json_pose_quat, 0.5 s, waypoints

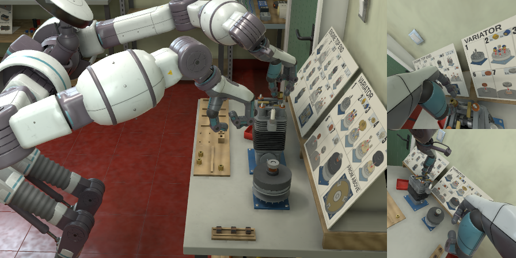R 719 -443 286, 0 0 -100, 94 35 0, 9, tips 24 37 133, 26 79 135, 9 54 93. L 880 -111 244, 5 3 -100, -82 -57 -6, 3, tips 13 -41 153, 33 -74 154, 9 -55 88. Base. Camera 686 -1513 896, -5 87 -49, 100 5 -1
{"right": {"position": [0.719, -0.443, 0.286], "rotation": [0.001, -0.572, -0.820, -0.001], "gripper": 0.009, "thumb": [0.024, 0.037, 0.133], "index": [0.026, 0.079, 0.135], "middle": [0.009, 0.054, 0.093]}, "left": {"position": [0.880, -0.111, 0.244], "rotation": [0.024, -0.887, 0.461, -0.015], "gripper": 0.003, "thumb": [0.013, -0.041, 0.153], "index": [0.033, -0.074, 0.154], "middle": [0.009, -0.055, 0.088]}, "base": [0.000, 0.000, 0.000]}

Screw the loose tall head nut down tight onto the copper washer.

{"right": {"thumb": [0.024, 0.038, 0.133], "middle": [0.009, 0.054, 0.092]}, "left": {"gripper": 0.000, "thumb": [0.023, -0.049, 0.151], "index": [0.025, -0.065, 0.152], "middle": [0.009, -0.055, 0.087]}}
